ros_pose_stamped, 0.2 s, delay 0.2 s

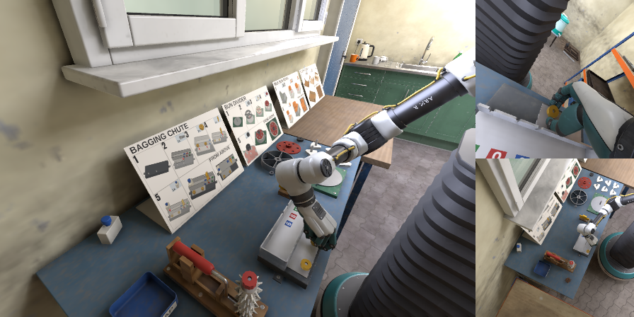R 348 -335 51, 0 0 -100, -11 99 0, 25, tips 15 28 124, 23 68 125, 6 69 125, -10 40 66, -22 39 59. Base. Camera 798 -217 586, -59 -59 -55, -73 69 4
pose: {position: {x: 0.3485, y: -0.3350, z: 0.0510}, orientation: {x: 0.054, y: -0.999, z: 0.001, w: 0.001}}
gripper: {position: 0.0250}
thumb: {thumb_x: 0.0150, thumb_y: 0.0283, thumb_z: 0.1238}
index: {index_x: 0.0234, index_y: 0.0680, index_z: 0.1254}
middle: {middle_x: 0.0061, middle_y: 0.0686, middle_z: 0.1254}
ring: {ring_x: -0.0097, ring_y: 0.0401, ring_z: 0.0659}
little: {little_x: -0.0215, little_y: 0.0388, little_z: 0.0595}
base: {forward: 0.0000, left: 0.0000, turn_left: 0.000}

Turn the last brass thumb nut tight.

pose: {position: {x: 0.3486, y: -0.3357, z: 0.0508}, orientation: {x: 0.046, y: -0.999, z: 0.001, w: 0.001}}
gripper: {position: 0.0055}
thumb: {thumb_x: 0.0170, thumb_y: 0.0482, thumb_z: 0.1179}
index: {index_x: 0.0226, index_y: 0.0560, index_z: 0.1227}
middle: {middle_x: 0.0053, middle_y: 0.0571, middle_z: 0.1218}
ring: {ring_x: -0.0097, ring_y: 0.0411, ring_z: 0.0639}
little: {little_x: -0.0205, little_y: 0.0398, little_z: 0.0575}
